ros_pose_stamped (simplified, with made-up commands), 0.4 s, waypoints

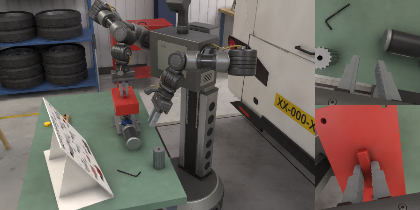R 449 -27 1023, 0 0 -100, 86 -50 -1, 14. L 523 254 1005, 37 -21 -90, -50 -87 0, 27. Base. Camera 1262 1070 1633, -62 -65 -45, -72 69 -1
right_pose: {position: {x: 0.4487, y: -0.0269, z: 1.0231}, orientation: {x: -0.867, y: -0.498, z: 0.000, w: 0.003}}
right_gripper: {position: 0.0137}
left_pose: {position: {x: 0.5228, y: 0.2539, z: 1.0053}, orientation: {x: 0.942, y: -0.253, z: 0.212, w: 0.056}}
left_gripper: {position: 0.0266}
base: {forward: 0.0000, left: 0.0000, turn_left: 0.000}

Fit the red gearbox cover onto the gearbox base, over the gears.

right_pose: {position: {x: 0.4480, y: -0.0272, z: 0.9808}, orientation: {x: -0.867, y: -0.498, z: 0.002, w: 0.002}}
right_gripper: {position: 0.0000}
left_pose: {position: {x: 0.5226, y: 0.2537, z: 1.0057}, orientation: {x: 0.942, y: -0.253, z: 0.212, w: 0.056}}
